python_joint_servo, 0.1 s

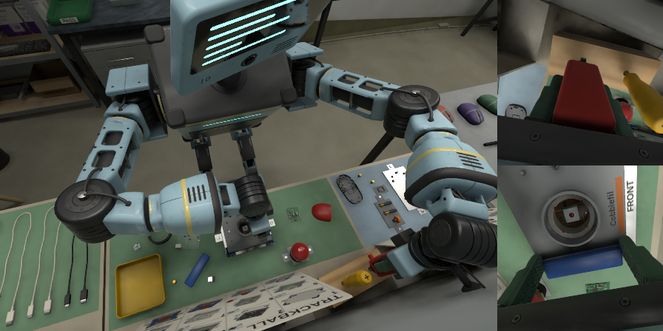R joints 134 19 -98 108 -82 75 -1, 441 2 51, 0 14 -99, -100 1 0, 91. L joints 144 27 -104 60 108 -95 38, 649 243 164, -1 -1 -100, 12 -99 1, 42. Torso joints 303. Base. Camera 639 -105 727, -50 17 -85, 29 96 3
right.servo_j([2.343, 0.326, -1.708, 1.888, -1.427, 1.308, -0.017])
right.gripper.move(0.091)
left.servo_j([2.507, 0.479, -1.810, 1.048, 1.888, -1.659, 0.666])
left.gripper.move(0.042)
torso.move(0.303)
base.move(0.000, 0.000, 0.000)

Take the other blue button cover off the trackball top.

right.servo_j([2.349, 0.328, -1.703, 1.889, -1.421, 1.313, -0.018])
right.gripper.move(0.079)
left.servo_j([2.507, 0.479, -1.810, 1.048, 1.887, -1.658, 0.666])
left.gripper.move(0.029)
